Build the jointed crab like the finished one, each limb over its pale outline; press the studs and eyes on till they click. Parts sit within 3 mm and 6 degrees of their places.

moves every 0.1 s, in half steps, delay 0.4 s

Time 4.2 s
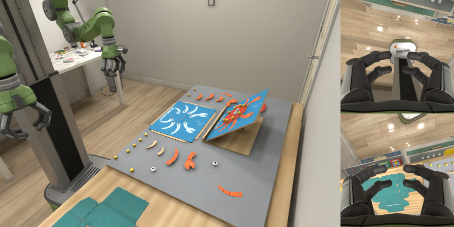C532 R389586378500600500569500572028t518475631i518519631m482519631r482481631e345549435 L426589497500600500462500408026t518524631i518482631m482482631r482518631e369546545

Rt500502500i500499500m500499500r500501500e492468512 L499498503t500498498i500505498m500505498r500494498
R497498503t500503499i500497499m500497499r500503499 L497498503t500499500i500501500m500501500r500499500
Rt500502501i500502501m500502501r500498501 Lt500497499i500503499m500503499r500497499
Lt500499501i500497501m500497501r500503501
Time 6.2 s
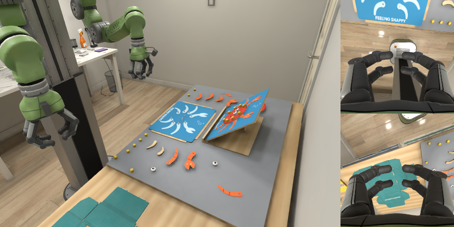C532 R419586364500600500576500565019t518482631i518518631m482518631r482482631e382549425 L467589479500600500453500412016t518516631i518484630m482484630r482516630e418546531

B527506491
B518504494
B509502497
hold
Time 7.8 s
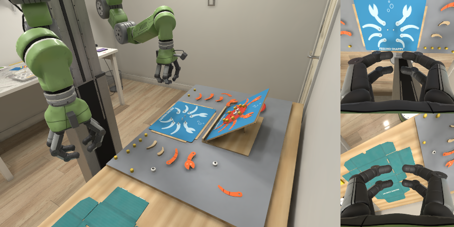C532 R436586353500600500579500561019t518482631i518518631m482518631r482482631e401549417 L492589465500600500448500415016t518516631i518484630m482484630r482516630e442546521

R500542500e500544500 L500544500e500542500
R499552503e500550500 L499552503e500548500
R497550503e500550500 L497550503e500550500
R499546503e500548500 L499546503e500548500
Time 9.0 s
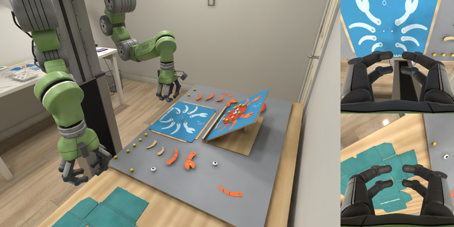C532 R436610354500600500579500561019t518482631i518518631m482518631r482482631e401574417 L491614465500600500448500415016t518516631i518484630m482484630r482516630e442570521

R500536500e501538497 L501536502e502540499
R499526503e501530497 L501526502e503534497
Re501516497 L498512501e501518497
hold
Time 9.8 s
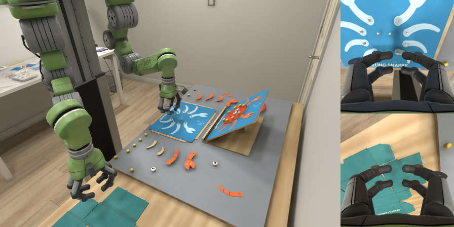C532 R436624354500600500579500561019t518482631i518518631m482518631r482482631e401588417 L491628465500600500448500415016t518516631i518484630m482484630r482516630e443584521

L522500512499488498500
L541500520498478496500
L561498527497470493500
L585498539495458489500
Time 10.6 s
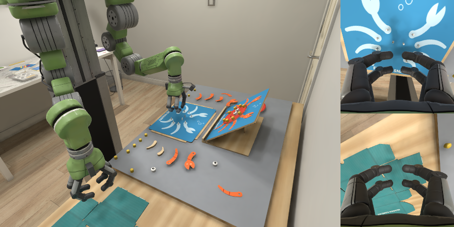C532 R436624354500600500579500561019t518482631i518518631m482518631r482482631e401588417 L505628471505600498469500405016t518516631i518484630m482484630r482516630e445586519

R498500501 L613496549502442484500
L613496549504444483500
L613498549506444482500
L613502549507442484500
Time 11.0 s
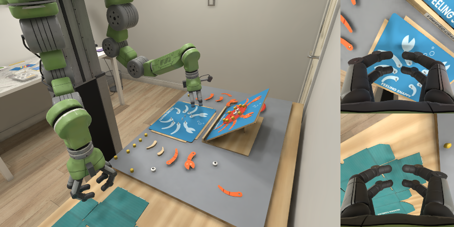C532 R436624354500600500579500561019t518482631i518518631m482518631r482482631e401588417 L533627482516599503516500401016t518516631i518484630m482484630r482516630e456588515

L610504548507444486500
L595508541508452488500
L574512532507462491500
L548514521505476491500
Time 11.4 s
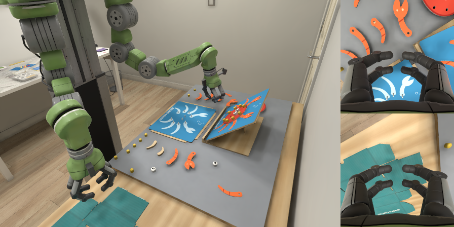C532 R436624353500600500579500561019t518482631i518518631m482518631r482482631e401588417 L555627492522597513551500414016t518516631i518484630m482484630r482516630e472588511

L527512513504486494500
L511510506
L503506503501498497500
hold
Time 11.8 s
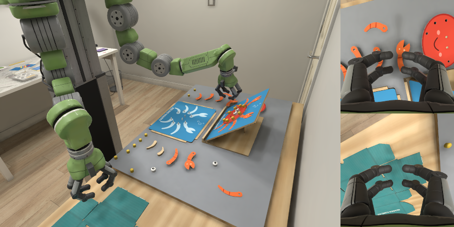C532 R436624354500600500579500561019t518482631i518518631m482518631r482482631e401588417 L572630499522595524573500432016t518516631i518484630m482484630r482516630e486584508

L497500499
hold
hold
hold
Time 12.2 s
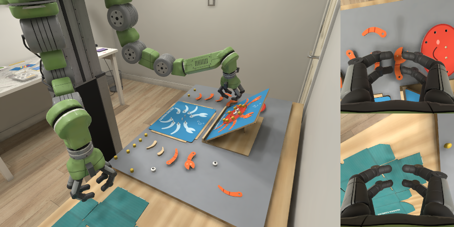C532 R436624354500600500579500561019t518482631i518518631m482518631r482482631e401588417 L573632500523594526575500434016t518516631i518484630m482484630r482516630e487585508

hold
hold
L496498502
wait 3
L498510501498502501500
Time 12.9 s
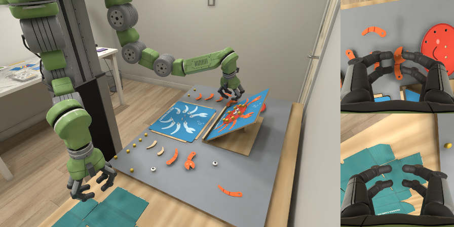C532 R436624354500600500579500561019t518482631i518518631m482518631r482482631e401588417 L573632500523594526575500434016t518516631i518484630m482484630r482516630e486585508

L497520499
L498522501500502500500
L500518500
L500512500
L498508501
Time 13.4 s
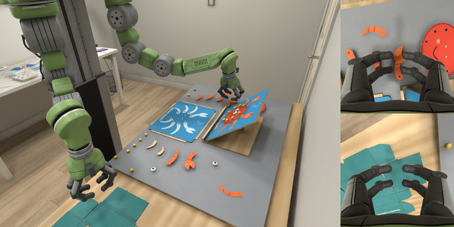C532 R436624354500600500579500561019t518482631i518518631m482518631r482482631e401588417 L573633500523594525575500433016t518516631i518484630m482484630r482516630e486586508

L498504501
hold
hold
Lt500496500i500502500m500502500r500498500
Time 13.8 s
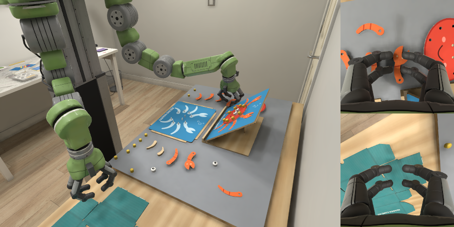C532 R436624354500600500579500561019t518482631i518518631m482518631r482482631e401588417 L573637500523594525574500433016t518516631i518484630m482484630r482516630e486587508

Lt500494500i500505500m500505500r500495500
hold
Lt500496500i500505500m500505500r500495500
Lt500497500i500505500m500499500r500501500
Lt500497500i500505500m500499500
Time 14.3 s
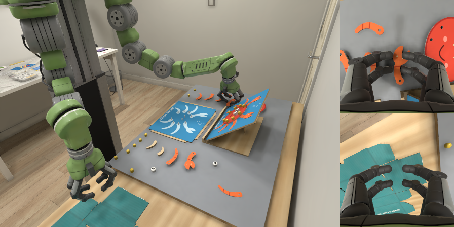C532 R436624354500600500579500561019t518482631i518518631m482518631r482482631e401588417 L573637499523594525574500433014t518514631i518485630m482485630r482515630e486587508

Lt500497500i500505501
Lt500496500i500505500
Lt500501500i500501500m500501500r500499500
Lt500499498i500503497m500504498r500495498
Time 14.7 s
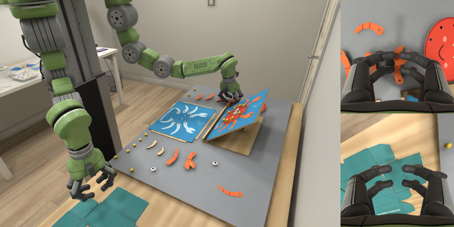C532 R436624354500600500579500561019t518482631i518518631m482518631r482482631e401588417 L573637499523594525574500433002t518509631i518491630m482487631r482513631e486587508

Lt500500498i500502497r500496498
L498492501t500498498i500503497m500504498r500496498
L496486502t500499499i500501499m500502499r500497498
L488478503500504500500m500502499
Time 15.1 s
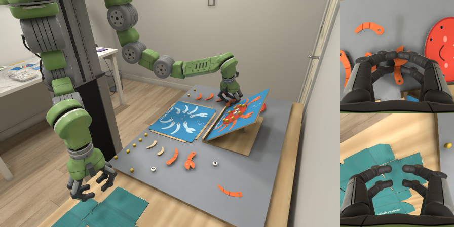C532 R436624354500600500579500561019t518482631i518518631m482518631r482482631e401588417 L573637499523594525574500433000t518508630i518494630m482487630r482513630e486587508

L477474501500508500500r500497499
L459478495500514500500
L443486489500520500500
L425494475500528500500
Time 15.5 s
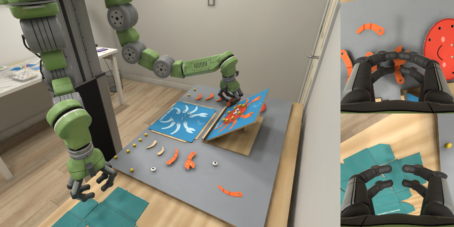C532 R436624354500600500579500561019t518482631i518518631m482518631r482482631e401588417 L572634500523594525573500432000t518507630i518494629m482488630r482513630e485586508

L410496459500534500500
L407500447501536502500
L411500441501538502500
L413500436501538502500
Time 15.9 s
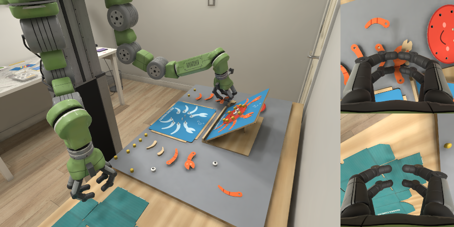C532 R436624354500600500579500561019t518482631i518518631m482518631r482482631e401588417 L561631496527594521563499422000t518507630i518494629m482488630r482513630e474590510

L419500434499536503500
L432502444498532501500
L446504457498526501500
L462504470499518503500
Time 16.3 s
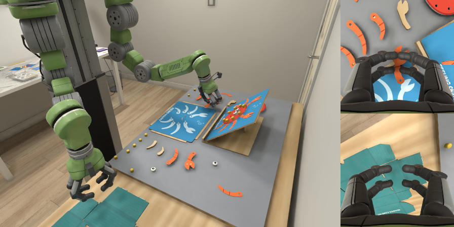C532 R436624353500600500579500561019t518482631i518518631m482518631r482482631e401588417 L542631484532594514539500408000t518507630i518494629m482488630r482513630e458593513

L478502483501510502500
L489502494500504500500
L496504500
hold
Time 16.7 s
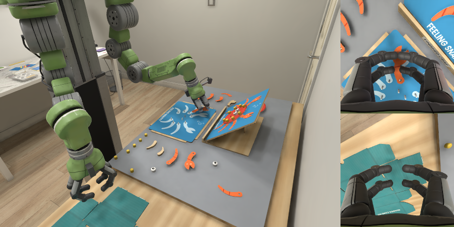C532 R436624354500600500579500561019t518482631i518518631m482518631r482482631e401588417 L530632474534594507520500402000t518507630i518494629m482488630r482513630e451595515

hold
L501500502
hold
hold
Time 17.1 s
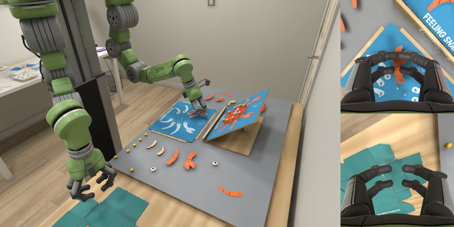C532 R436624353500600500579500561019t518482631i518518631m482518631r482482631e401588417 L528632472534594506518500402000t518507630i518494629m482488630r482513630e450595516

hold
L500504500500508500500
L500510500500514500500
L501510502500510500500
L501506502
L498506501
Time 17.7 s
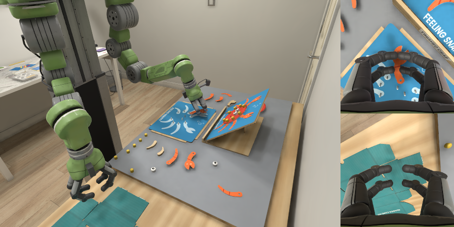C532 R436625353500600500579500561019t518482631i518518631m482518631r482482631e401588417 L529633472534594506518500402000t518507630i518494629m482488630r482513630e450595516

L498510501
L498512501
L499512503
L499510503
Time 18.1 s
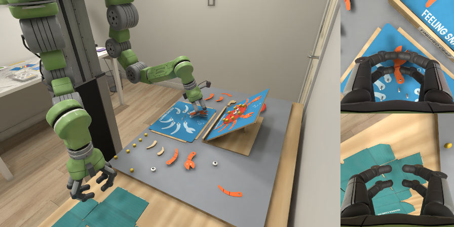C532 R436624354500600500579500561019t518482631i518518631m482518631r482482631e401588417 L529635472534594504512500401000t518507630i518494629m482488630r482513630e450596516

L499506503
hold
hold
L501500502
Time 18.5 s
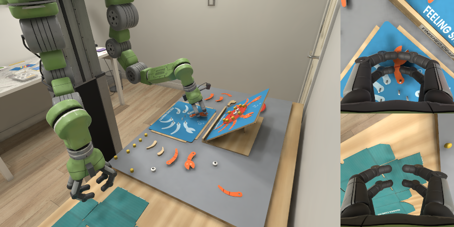C532 R436624353500600500579500561019t518482631i518518631m482518631r482482631e401588417 L529637472534594504512500401000t518507630i518494629m482487630r482513630e449596517

hold
hold
L498500501
hold
Lt500501500i500500499m500502499r500499499
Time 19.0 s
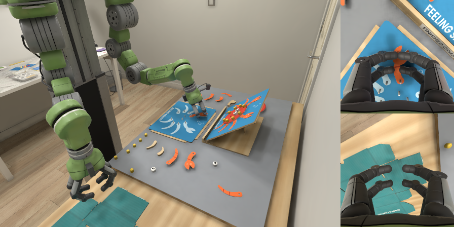C532 R436625353500600500579500561019t518482631i518518631m482518631r482482631e401588417 L529637472534594504512500401000t518507630i518494629m482487630r482512630e449596516

L499502503t500505501i500495501m500499500r500501500
Lt500508501i500491501m500497500r500503500
Lt500507501i500491501m500497501r500503501
Lm500496501r500504501
Lr500504502
Lm500496502r500504502
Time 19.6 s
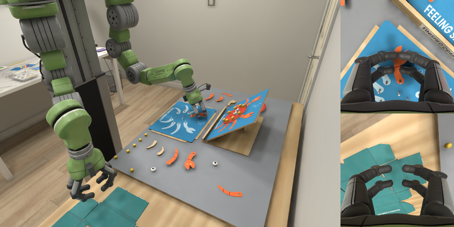C532 R436624353500600500579500561019t518482631i518518631m482518631r482482631e401588417 L529638472534594504512500401002t518510630i518492630m482487630r482513630e449596516

hold
L498496501r500504502
L498490501m500497502
L496482495500498500500
L492474486500494500500m500501500r500499500
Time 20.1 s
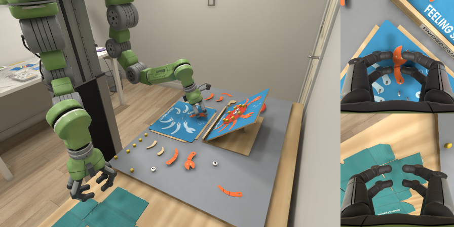C532 R436624353500600500579500561019t518482631i518518631m482518631r482482631e401588417 L529638472534594504512500401015t518516631i518484630m482485630r482515630e449596516

L484474466500484500500m500502499r500498499
L475482445500476500500
L464490422500466500500
L455496400500456500500
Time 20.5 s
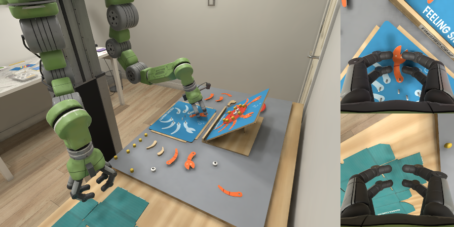C532 R436624353500600500579500561019t518482631i518518631m482518631r482482631e401588417 L528635471534594505513500401015t518516631i518484630m482482632r482518631e450595515

L449498387500452500500
L447498388498452501500
L447498388498450501500
L447496388498450501500
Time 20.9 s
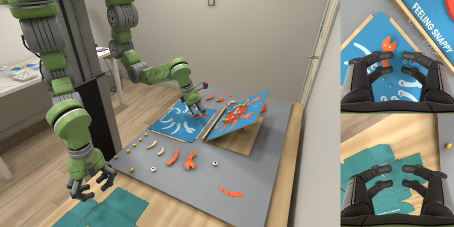C532 R436624354500600500579500561019t518482631i518518631m482518631r482482631e401588417 L522632458532594512534500406015t518516631i518484630m482484631r482517631e455592505

L447496388498450501500
L450498389497452499500
L455498402497458499500
L463496420496466502500
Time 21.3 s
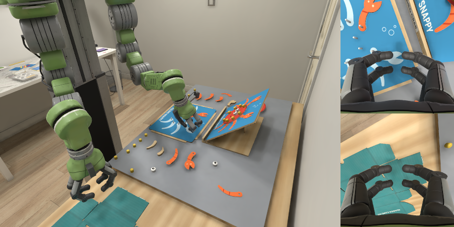C532 R436625353500600500579500561019t518482631i518518631m482518631r482482631e401588417 L511632433526594523566501425015t518516631i518484630m482484631r482517631e461585483

L476498447496476502500
L485498469496484502500
L493498488496492502500
L498498496
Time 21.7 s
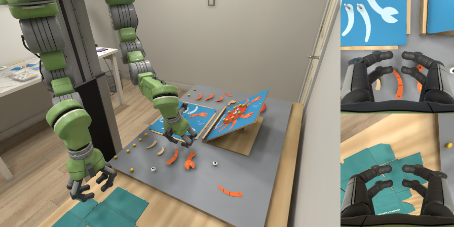C532 R436625353500600500579500561019t518482631i518518631m482518631r482482631e401588417 L500632410517593531587500451015t518516631i518484630m482484631r482517631e463574462

hold
hold
hold
hold
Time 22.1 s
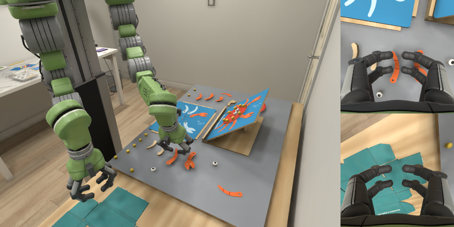C532 R436625353500600500579500561019t518482631i518518631m482518631r482482631e401588417 L497632404513594532592501460015t518516631i518484630m482484631r482517631e464571457

L500498504
L500498506
L500498506
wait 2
L498508505499500498500
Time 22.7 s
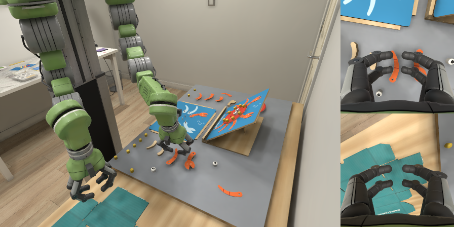C532 R436625353500600500579500561019t518482631i518518631m482518631r482482631e401588417 L498632404513594531592501460015t518516631i518484630m482484631r482517631e464571457

L499520507499498498500
L499522507
L500518504
L500514504
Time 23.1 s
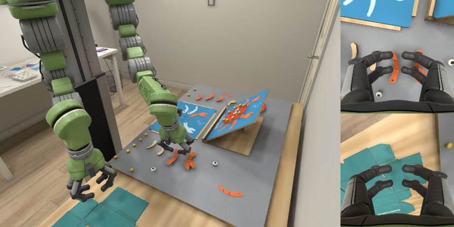C532 R436625353500600500579500561019t518482631i518518631m482518631r482482631e401588417 L498632404514594531592500460015t518516631i518484630m482484631r482517631e464572458

L500508504
L499504503
L499500503
hold
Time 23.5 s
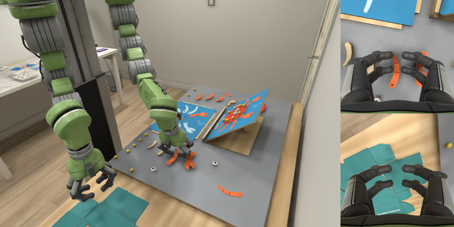C532 R436625353500600500579500561019t518482631i518518631m482518631r482482631e401588417 L498637405514594531592500461015t518516631i518484630m482484631r482517631e464573458

hold
Lt500498500i500503500m500503500r500497500
Lt500495500i500505500m500505500r500495500
Lm500505500r500495500
Lt500496500i500505500m500505500r500495500
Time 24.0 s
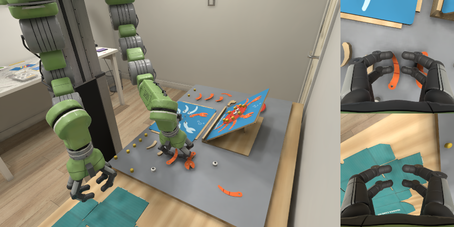C532 R436625353500600500579500561019t518482631i518518631m482518631r482482631e401588417 L498638404514594531592500461015t518515631i518484630m482484631r482516631e464574458

Lt500497500i500505500m500501500r500499500
Lt500497500i500505500m500500499
Lt500496500i500505500m500500499r500501500
Lt500496500i500504500
Lt500496500
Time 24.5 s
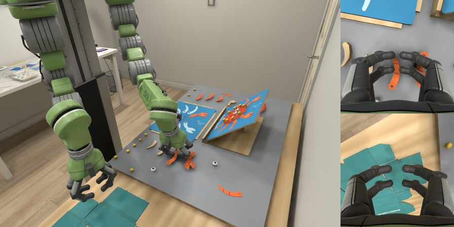C532 R436625353500600500579500561019t518482631i518518631m482518631r482482631e401588417 L498637404514594531592500461005t518511631i518489630m482487631r482512631e464574458

Lt500500498i500503498m500504498r500496498
Lt500500498
L499492503t500499498i500504497m500505498r500494498
L500484504
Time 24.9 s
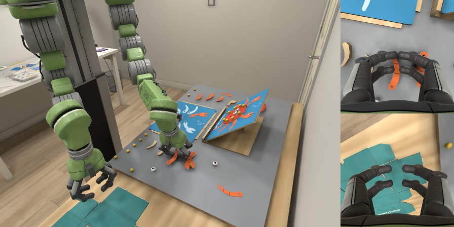C532 R436625353500600500579500561019t518482631i518518631m482518631r482482631e401588417 L498638404514594531592500461000t518507631i518494631m482487631r482513631e464574458

L503478514
L506474526500502500500i500503499
L513478547500504500500
L521486567502506499500
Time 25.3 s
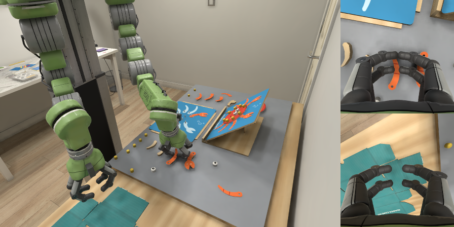C532 R436625353500600500579500561019t518482631i518518631m482518631r482482631e401588417 L498637404514594531592500461000t518508630i518495630m482488630r482511630e464573458

L531494591502508499500
L537498610502508499500
L539500620503508501500
L541498621503510501500
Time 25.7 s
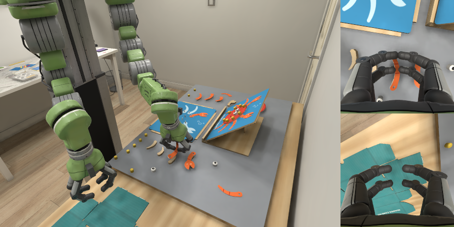C532 R436625353500600500579500561019t518482631i518518631m482518631r482482631e401588417 L501632413515594530591499458000t518507630i518495630m482489630r482511631e463578466

L540500620502510499500
L540500620502510499500
Re502502499 L540500620502510499500e484506576
L540500620502510499500
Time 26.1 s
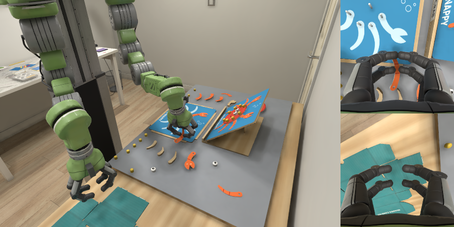C532 R436624354500600500579500561019t518482631i518518631m482518631r482482631e401588417 L509632437517594529588499452000t518507630i518495630m482489630r482511631e462584486

L540502620502510499500
L539502616503510501500
L534502598503508501500t500499499
L526502580502506499500
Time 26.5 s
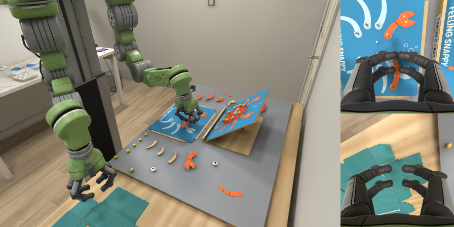C532 R436624353500600500579500561019t518482631i518518631m482518631r482482631e401588417 L517631459519594528584499446000t518507630i518495630m482489630r482511631e457587503

L518502553
L509502533502502499500i500502499
L504504516502502499500
hold
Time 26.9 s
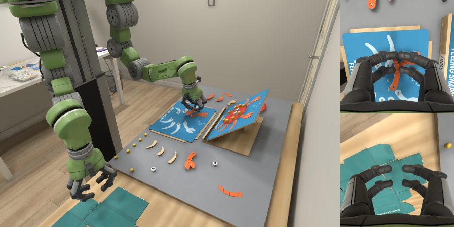C532 R436624354500600500579500561019t518482631i518518631m482518631r482482631e401588417 L525632483520594526580500440000t518508630i518495630m482489630r482511631e453590513

L499502503
hold
L498500501
hold
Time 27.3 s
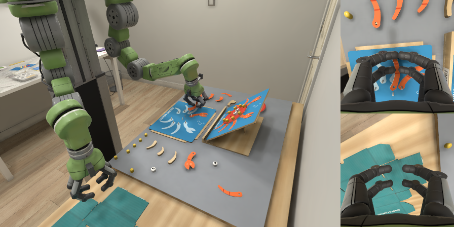C532 R436625353500600500579500561019t518482631i518518631m482518631r482482631e401588417 L526633487521594527579500439000t518508630i518495630m482489630r482511631e453590515

hold
hold
hold
hold
L500500500
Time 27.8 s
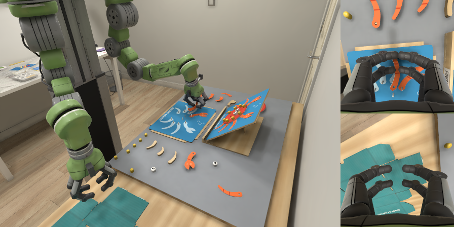C532 R436625353500600500579500561019t518482631i518518631m482518631r482482631e401588417 L526633487521594527579500439000t518508630i518495630m482489630r482511631e452590515

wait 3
L500502504500506500500e497514503
L499506507500510500500e493516505
L499506507500508500500e493510505
L500504504e497502503
L499508503
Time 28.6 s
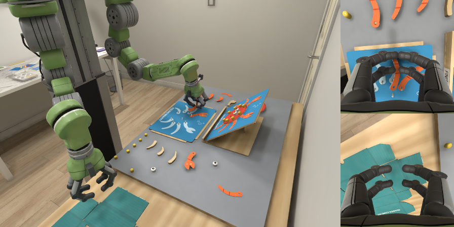C532 R436624353500600500579500561019t518482631i518518631m482518631r482482631e401588417 L526633487521594527578500438000t518508630i518495630m482489630r482511631e452592515

L498512501
L500514500
L501512502
L499508503
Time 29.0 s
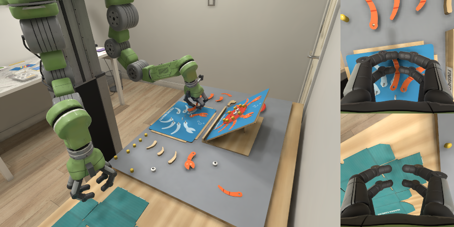C532 R436624354500600500579500561019t518482631i518518631m482518631r482482631e401589417 L527634488522594526576500435000t518508630i518495630m482489630r482511631e452593515

L499504503
hold
hold
L501500502
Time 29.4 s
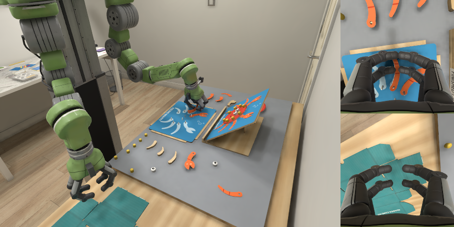C532 R436624353500600500579500561019t518482631i518518631m482518631r482482631e401588417 L527637488522594526576500435000t518508630i518495630m482489630r482511631e451594516

hold
hold
L499500503
hold
